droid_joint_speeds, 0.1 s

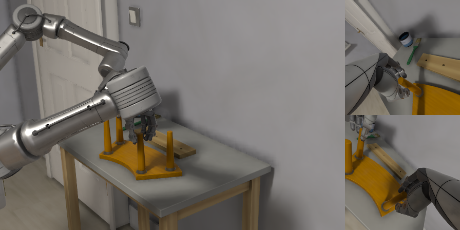R joints 111 67 -100 135 66 -60 86, 573 -118 145, -1 -1 -100, 97 23 -1, 28, tips 15 28 134, 25 73 135, 6 73 135, -11 73 132. L joints 126 41 -122 85 -78 81 -63, 647 145 146, 0 -1 -100, -47 -88 1, 28, tips 15 -28 134, 25 -72 136, 7 -73 135, -11 -73 131. Torso joints 505. Base. Camera -198 -1369 745, 55 76 -34, 81 -59 -2

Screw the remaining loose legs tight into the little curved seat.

[0.13, 0.17, -0.13, -0.32, 1.24, 1.07, -2.61, 0.75, -0.003, 0.010, 0.006, 0.000, -0.026, 0.000, 0.000, -0.019, 0.000, 0.000, -0.025, 0.000, -0.20, -0.35, -0.15, -0.83, 0.75, 0.81, 0.95, 0.76, 0.002, -0.025, 0.000, 0.000, 0.024, 0.000, 0.000, 0.025, 0.000, 0.000, 0.015, 0.000, -0.002, 0.000, 0.000, 0.00]
